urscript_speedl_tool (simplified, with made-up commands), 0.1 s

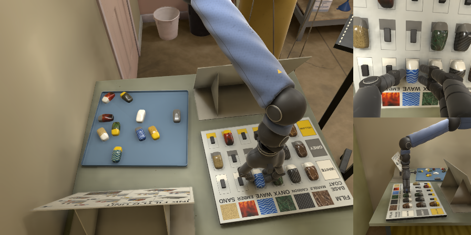R 228 839 389, 5 100 1, 99 -5 9, 30, tips 0 -26 175, 15 26 178, -15 26 178. Base. Camera 886, -5 79 61, 100 6 0

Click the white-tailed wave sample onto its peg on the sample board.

speedl(in_tool([0.000, -0.005, -0.094, 0.00, 0.00, 0.00]), a=5)
rq_move(189)
set_thumb([0.000, 0.000, 0.000])
set_index([0.000, 0.000, 0.000])
set_middle([0.000, 0.000, 0.000])
set_base([0.000, 0.000, 0.00])
